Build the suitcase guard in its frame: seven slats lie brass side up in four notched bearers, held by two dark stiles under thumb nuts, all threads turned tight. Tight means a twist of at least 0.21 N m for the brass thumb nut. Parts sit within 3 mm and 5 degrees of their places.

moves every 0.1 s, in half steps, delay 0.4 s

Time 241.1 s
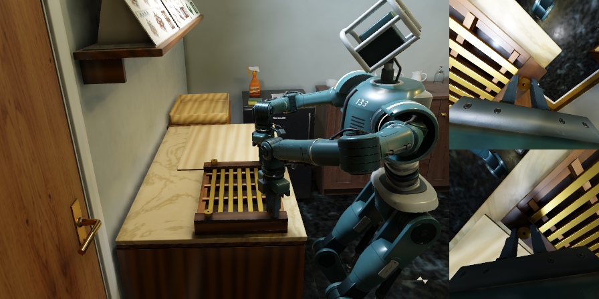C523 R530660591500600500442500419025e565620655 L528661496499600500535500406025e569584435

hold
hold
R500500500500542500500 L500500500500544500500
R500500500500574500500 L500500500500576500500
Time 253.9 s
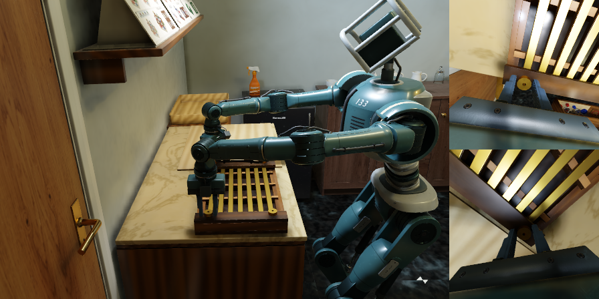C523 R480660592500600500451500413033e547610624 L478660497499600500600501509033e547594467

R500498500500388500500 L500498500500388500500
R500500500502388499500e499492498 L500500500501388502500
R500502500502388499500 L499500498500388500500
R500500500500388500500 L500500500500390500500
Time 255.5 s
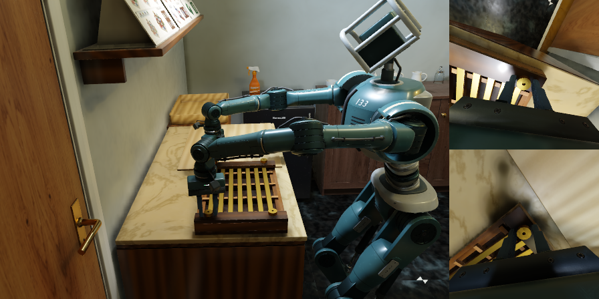C523 R480659592500600500534500594033e547607625 L478660497499600500403499476033e546588469

R500500500500540500500 L500500500500542500500
R500500500500588500500 L500500500500588500500
R500500500500610500494 L500500500499610498493
R500500500500614500500e499500498 L500500500499614498504
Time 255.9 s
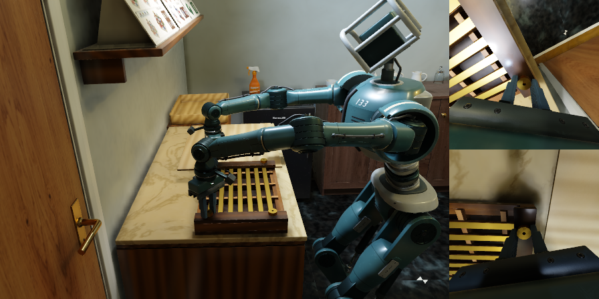C523 R480659592500600500475500597027e547606625 L478660497499600500434499425027e546586470

R500500500500614500500 L500500500500614500500
R500500500500614500500 L500500500500612500500
R500500500500612500500 L500500500500612500500
R500500500500612500500e500500500 L500500500500614500500
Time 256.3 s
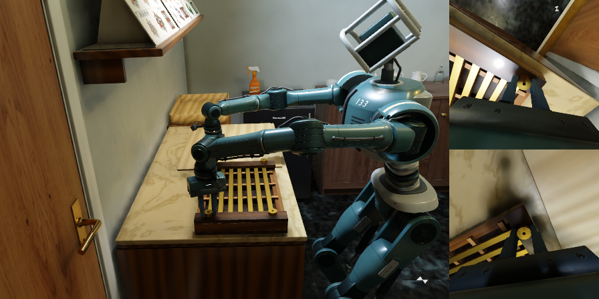C523 R480659592500600500536500593027e547607625 L478660497499600500402499479026e546588469

R500500500500614500500 L500500500500614500500
R500500500500614500500 L500500500500612500500e500500500
R500500500501612502500 L500500500498612501500
R500500500501612502500 L500500500498612501500
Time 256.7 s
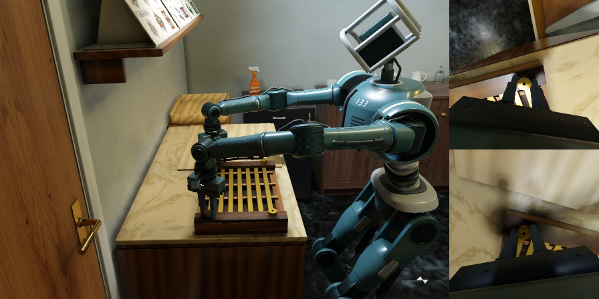C523 R480659592500600499593500536027e547607625 L478660497499600500419499558027e547590468

R500500500500614500500 L500500500499614498500
R500500500500614500500e500498500 L500500500499614498500
R501500502500612500500 L500500500498614501500
R501500502500612500500 L500500500498614501500
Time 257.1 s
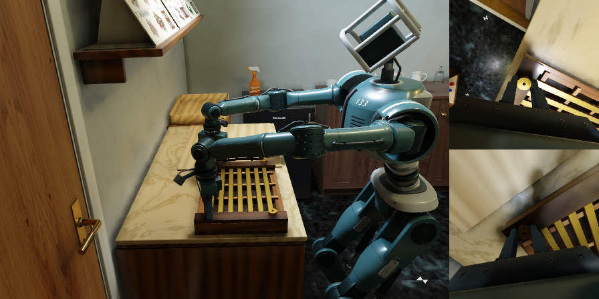C523 R480660592500600499589500455027e547608625 L478660497499600500488499599027e547590468

R500500500500614500500 L500500500500612500500
R502500499500614500500 L500500500500612500500
R502500499500612500500 L500500500500612500500
R502500499500612500500e501500502 L500500500498614501500
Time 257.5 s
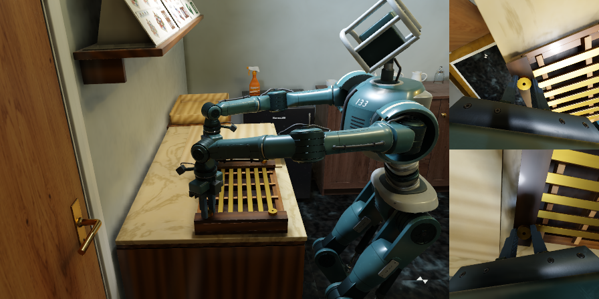C523 R480660592500600499526499404027e547608625 L478660497499600500566500575026e547592467

R502500499500614500500 L500500500498614501500
R502500499500614500500 L500500500500612500500
R502500499500614500500 L500500500500614500500
R502500499500612500500 L500500500500614500500e498500501
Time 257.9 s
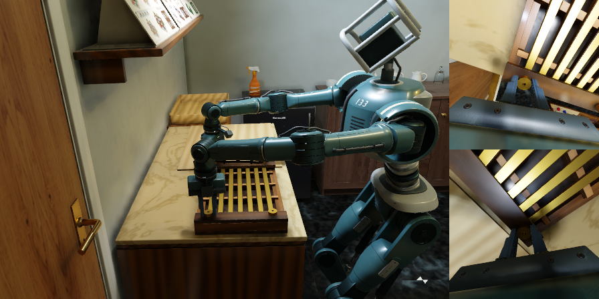C523 R480660592500600499446500416027e547610624 L478660497499600501600501502026e547594466

R502500499500612500500 L500500500500612500500
R502500499500614500500 L500500500498612501500
R502500499500614500500e501504502 L500500500498614501500
R502500499500606500500 L500500500499606498500
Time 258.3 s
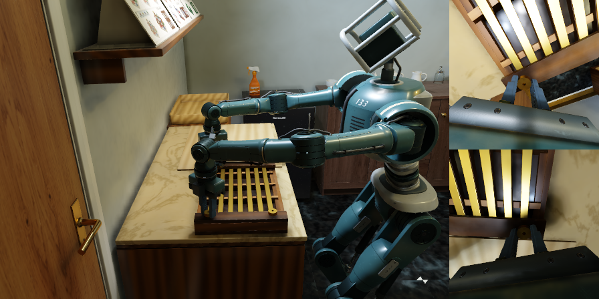C523 R480660592500600500401500484027e547611624 L478660497499600500568501427026e547595466

R500500500500566500500 L500500500499566498500
R500500500500524500500 L500500500498526501500
hold
hold
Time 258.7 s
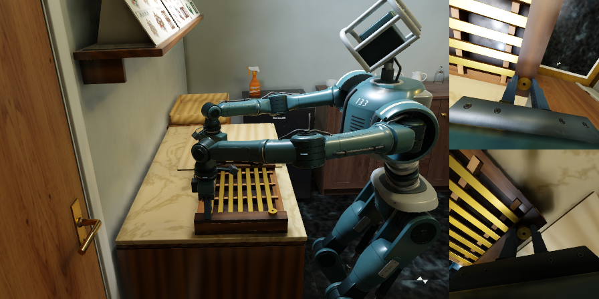C523 R480660592500600499416501554027e547612623 L478660497499600501502501400026e547595466

R500500500500498500510 L500500500500498500510
R500500500500490500506 L500500500500490500506
R500500500500452500500 L500500500500452500500
R500500500500412500500 L500500500500410500500
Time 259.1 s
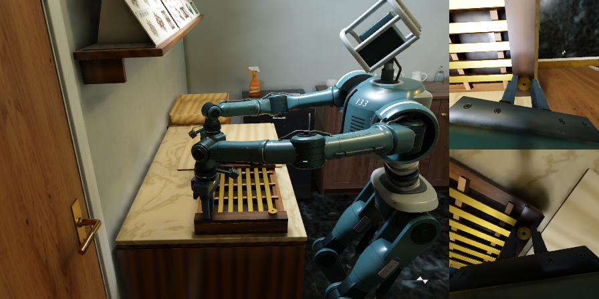C523 R480660592500600499435501576027e547612623 L478660497499600500472500404026e547596466

R500500500500392500500 L500500500500392500500e497488507
R500500500500388500500e498488504 L500500500500388500500
R500500500500388500500 L500498500500388500500
R500498500498388501500 L500498500501388502500
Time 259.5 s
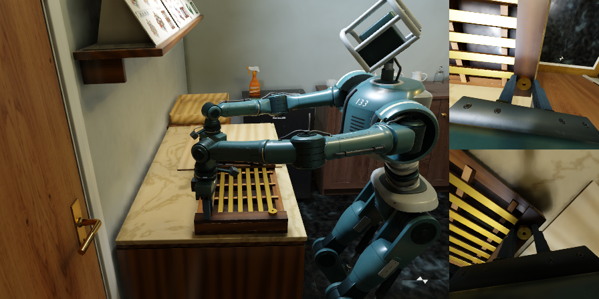C523 R480660592500600499419501558033e547612623 L478660497499600500496500400032e547596466

R500502500500386500500 L500502500501388502500
R500500500500388500500 L500500500502388499500
R499498498500388500500 L500500500502386499500
R500500500500388500500e501490504 L500500500500386500500
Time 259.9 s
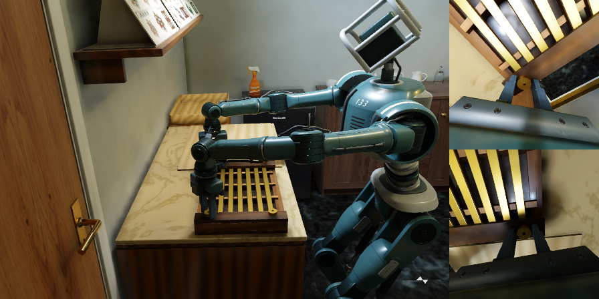C523 R480660592500600500402500480033e547610624 L478660497499600500571500429032e547593467

R500500500500388500500 L500500500500388500500
R500500500500388500500 L500500500501388502500
R500500500502386499500 L500500500501388502500
R500500500502386499500 L500500500500388500500
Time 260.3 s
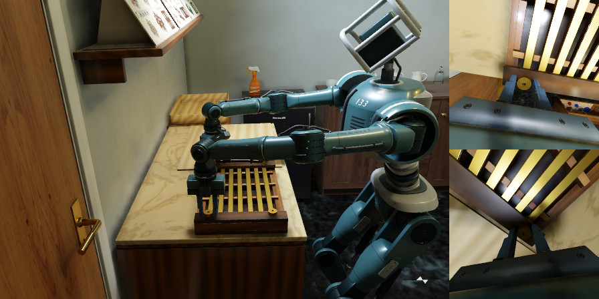C523 R480660592500600499449499414033e547610624 L478660497499600500600500505032e547593467

R500498500500388500500 L500500500500388500500
R500500500500388500500e501490504 L500500500500386500500
R500500500500388500500 L500500500500388500500
R500500500500388500500 L500500500500388500500
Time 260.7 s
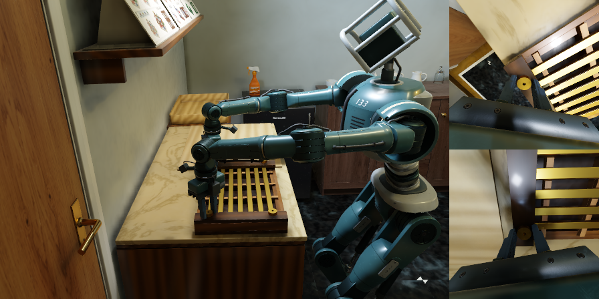C523 R480660592500600500529500404033e547609625 L478660497499600500564500577032e547592467

R500500500500388500500 L500500500501388502500
R500500500500386500500 L500498500501386502500
R500500500500386500500 L499500498500386500500e500488507
R500500500500388500500 L500500500502388499500
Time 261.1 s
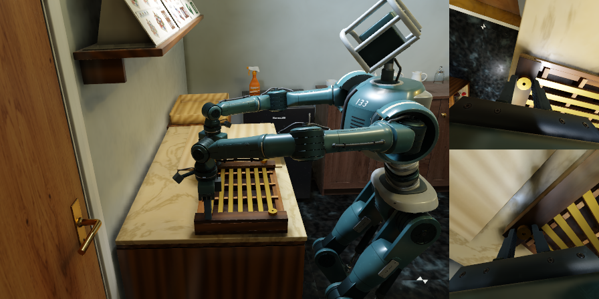C523 R480660592500600499590500457033e547608625 L478660497499600500486500599032e547591468

R498500501500388500500e501490502 L500500500500388500500
R500500500500388500500 L500500500500388500500
R500500500500388500500 L501500502500388500500
R500500500500388500500 L500500500500388500500
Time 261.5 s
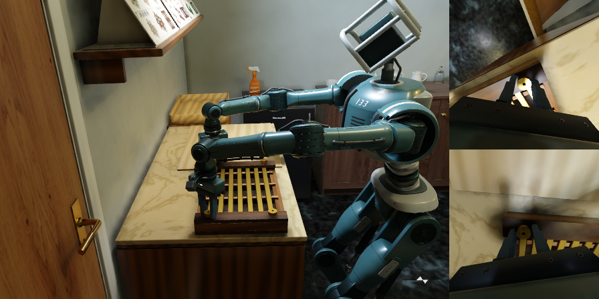C523 R480660592500600499592500538033e547608625 L478660497499600500417499556032e547590468

R500500500500386500500 L500500500500388500500
R500500500500394500488 L500500500501394502488
R500500500500432500500 L500500500501432502500
R500500500500480500500 L500500500502480499500
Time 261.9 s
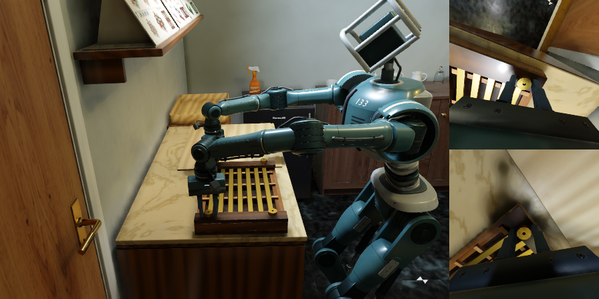C523 R480660592500600499534501594033e547606625 L478660497499600500403499477032e546588469

R500500500500540500500e502494503 L500500500499540498500
R500500500500588500500 L500500500500588500500
R500500500500610500500 L500500500500610500500
R500500500500614500500 L500500500500614500500
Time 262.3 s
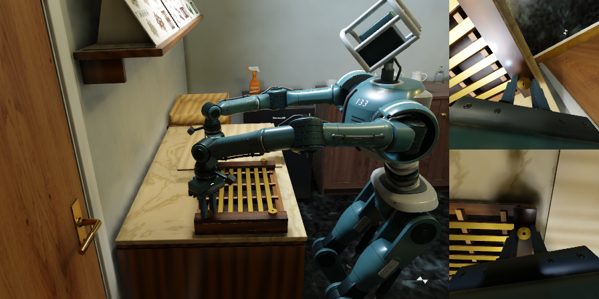C523 R480660592500600499474501597026e547606625 L478660497499600500433499425027e546587470

R500500500500614500500 L500500500500612500500
R500500500500614500500e500500500 L500500500499612498500
R500500500500612500500 L500500500497614499500
R500500500500612500500 L500500500498614501500
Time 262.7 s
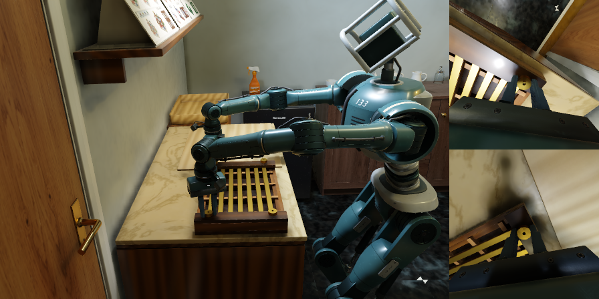C523 R480660592500600499536501593025e547606625 L478660497499600500402499479027e546588469

R500500500500614500500 L500500500500614500500e498500501
R500500500500614500500e500500500 L500500500500612500500
R500500500500614500500 L500500500500612500500
R500500500500612500500 L500500500500612500500
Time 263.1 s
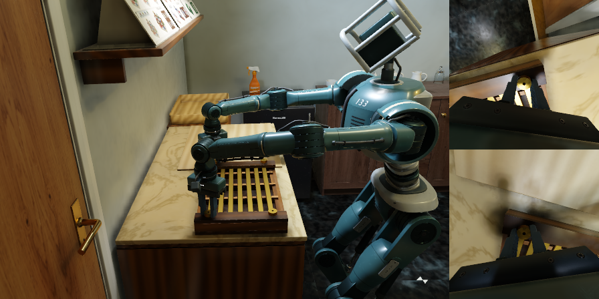C523 R480660592500600499589500545025e547607625 L478660497499600500413499549027e546590468

R500500500500612500500 L500500500500614500500
R500500500500614500500e500500500 L500500500498614501500
R500500500500614500500 L500500500498614501500
R500500500500614500500 L498500501498614501500
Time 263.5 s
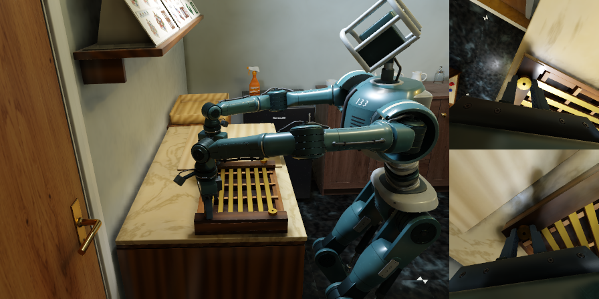C523 R480660592500600499589500455025e547608625 L478660497499600500488499599027e547590468

R500500500500612500500 L498500501497612499500
R500500500500612500500 L498500501498612501500
R500500500500612500500e500500500 L500500500500614500500
R502500499500614500500 L500500500500614500500
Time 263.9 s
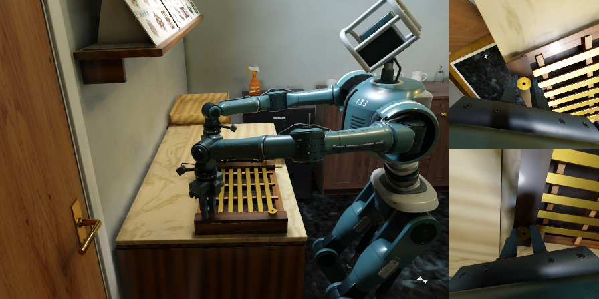C523 R480660592500600499526499403025e547608625 L478660497499600501566500575027e547592467

R500500500500614500500 L500500500500614500500
R500500500500612500500 L500500500500612500500
R500500500500612500500 L500500500500612500500
R500500500500614500500e504502502 L500500500500612500500
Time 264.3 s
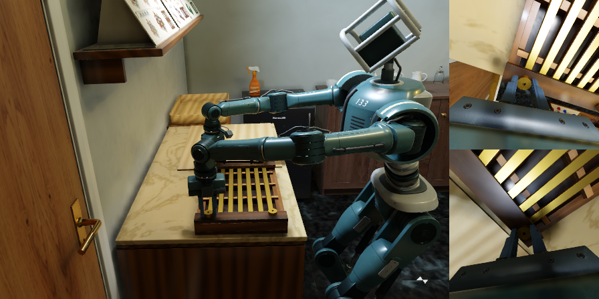C523 R480660592500600499446500416025e547610624 L478660497499600500600501501027e547594467

R500500500500614500500 L500500500500614500500
R500500500500612500500 L500500500498614501500
R500500500500612500500 L500500500498612501500e498498501
R500500500500606500500 L500500500497606499500
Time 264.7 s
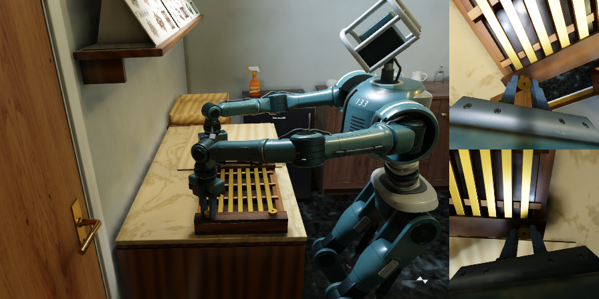C523 R480660592500600499401500484025e547611624 L478660497499600501568501427027e547595466

R500500500500568500500 L500500500497566499500
L500500500499524498500
L500500500500504500500
hold
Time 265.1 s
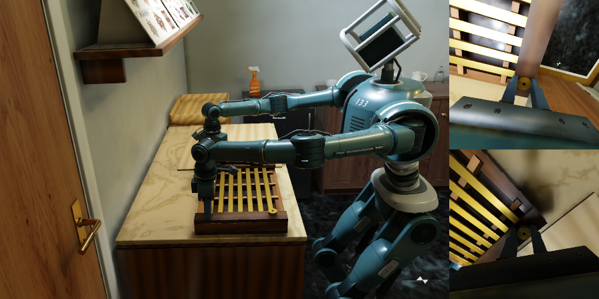C523 R480660592500600499421501562025e547612623 L478660497499600501492501400027e547596466

hold
R500500500500498500510 L500500500500498500510
R500500500500490500508 L500500500500490500506
R500500500500452500500e502490506 L500500500500452500500
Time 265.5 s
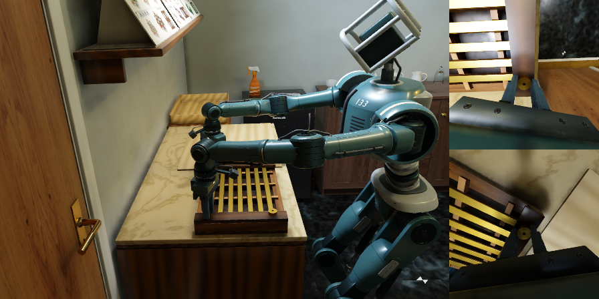C523 R480660592500600499435501576025e547613623 L478660497499600500472500404027e547596466

R500500500500412500500 L500500500500412500500
R500500500500392500500 L500500500500392500500
R500500500500388500500 L500500500500388500500
R500500500500388500500 L500500500500388500500
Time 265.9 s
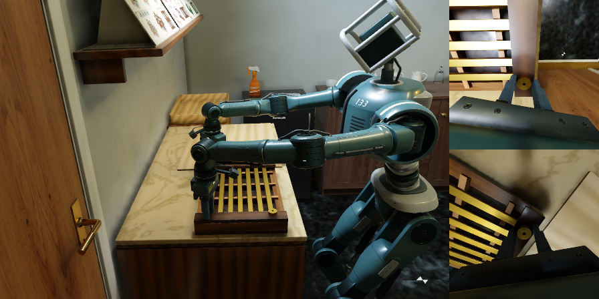C523 R480660592500600499430501571033e547613623 L478660497499600500479500402033e547596466

R500500500500388500500 L500500500501388502500
R500500500500388500500e499490503 L500500500501388502500e501490502
R500500500500388500500 L500500500500388500500
R500500500500388500500 L500498500500388500500
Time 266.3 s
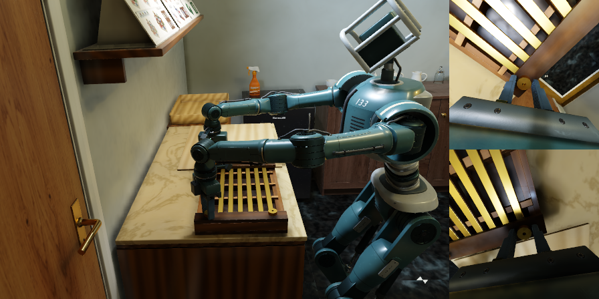C523 R480660592500600500400500501033e547611624 L478660497500600500554500416033e547595466

R500500500500388500500 L500500500500386500500
R500498500500388500500 L500500500501386502500
R500500500500388500500e499492503 L501500502501388502500
R500500500500388500500 L500500500500388500500
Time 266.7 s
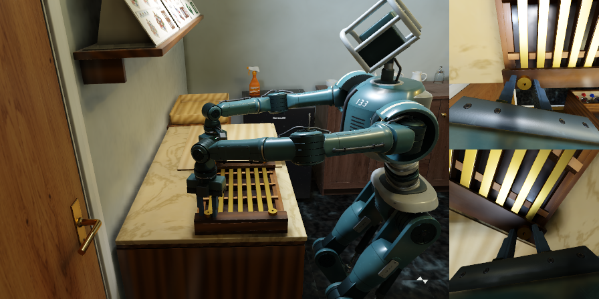C523 R480660592500600499432499427033e547610624 L478660497499600500599501483033e547594467

R500500500502388499500 L500500500500388500500
R500500500502388499500 L500500500500388500500
R500500500500386500500 L500500500501388502500e501486502
R500500500500386500500 L500500500501388502500
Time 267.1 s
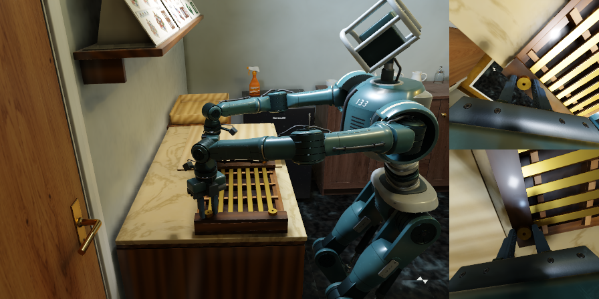C523 R480660592500600499508499400033e547609625 L478660497499600500579501562033e547593467

R500500500500388500500e498490501 L500498500500388500500
R500500500500388500500 L500500500502388499500
R500500500500388500500 L500500500500388500500
R500500500500388500500 L500500500500388500500
